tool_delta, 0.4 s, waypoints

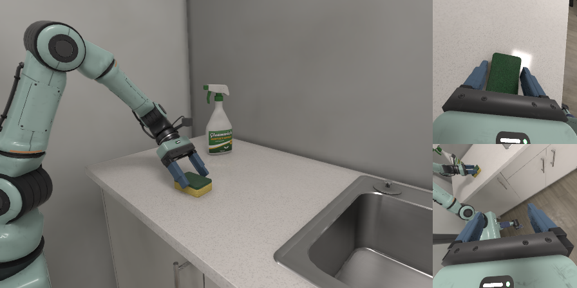R -396 90 61, 54 62 57, 45 36 -82, 94. L -65 308 649, 56 71 -43, -61 0 -79, 71. Camera 1255, 0 31 95, 100 1 0

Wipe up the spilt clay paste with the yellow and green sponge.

L498499502500500500523
